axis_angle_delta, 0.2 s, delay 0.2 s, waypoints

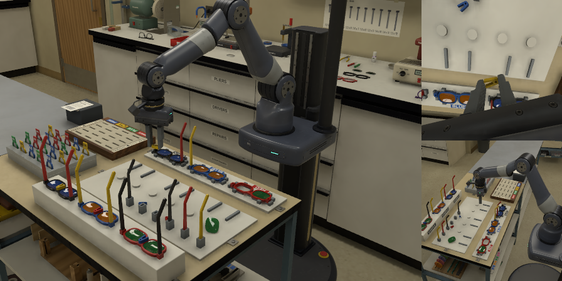R 581 -103 133, 0 0 -100, 39 -92 -1, 24. Base. Camera 1452 892 730, -69 -60 -41, -66 75 1

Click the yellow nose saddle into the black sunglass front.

position: -6.5 -4.4 -2.2; rotation: 0.00 0.00 1.00 35.9; gripper: 1.8
base: 0.0 0.0 0.0
